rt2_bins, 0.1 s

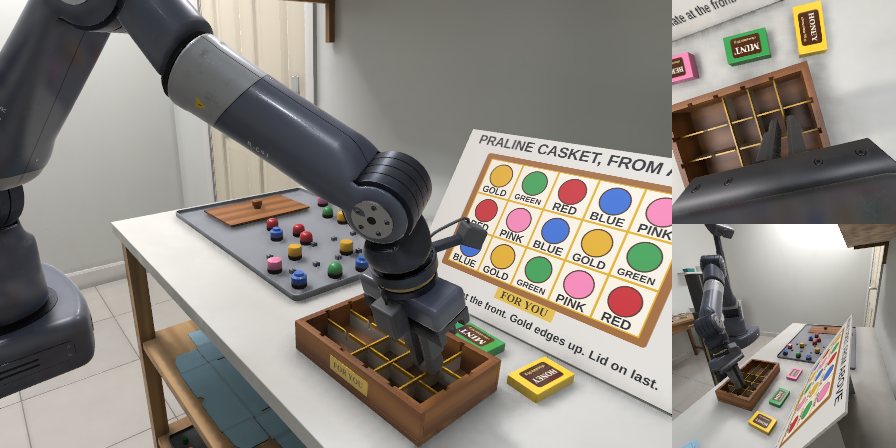R 413 -487 55, 34 -4 -94, -9 -100 1, 12. Base. Camera 9 -754 393, 65 68 -34, 72 -69 1

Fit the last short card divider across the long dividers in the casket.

0 134 135 136 127 127 134 228 128 128 128
